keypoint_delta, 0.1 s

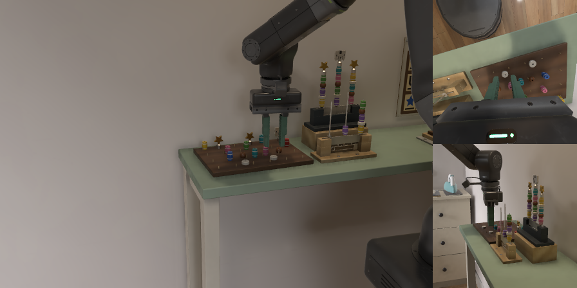R 131 364 1072, 0 100 0, -100 0 -10, 25. Camera 1262, 0 33 95, 100 1 0

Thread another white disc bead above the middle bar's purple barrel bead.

R501512500499499500499499500
